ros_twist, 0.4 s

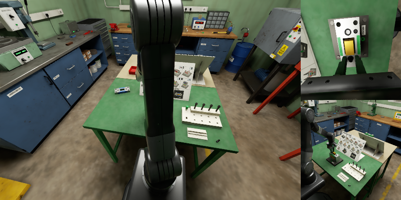R 446 96 983, 0 0 -100, -100 0 0, 23. Base. Camera -89 16 1538, 70 13 -70, 18 -98 0

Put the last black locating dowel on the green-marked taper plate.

twist: {linear: {x: 0.007, y: -0.015, z: 0.145}, angular: {x: 0.03, y: 0.01, z: 0.03}}
gripper: {position: 0.023}
cmd_vel: {linear: {x: 0.000, y: 0.000}, angular: {z: 0.000}}
